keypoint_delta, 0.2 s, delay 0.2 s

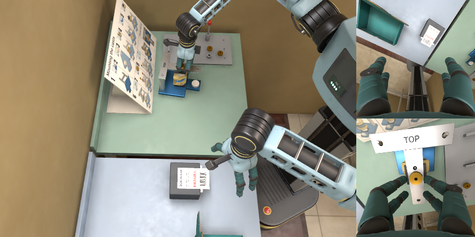R 50 994 778, 0 100 0, 24 0 97, 31, tips 18 -24 131, 19 24 131, -19 24 131, -19 -23 131. L 158 754 260, 0 100 0, -43 0 90, 112, tips 19 66 131, 19 -66 131, -19 -66 131, -19 66 131. Camera 1139, 2 88 47, 100 -2 0

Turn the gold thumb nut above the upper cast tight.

R494500519547500516457501483t500500500i500500500m500499499r500500500 L500500500500500500500500501
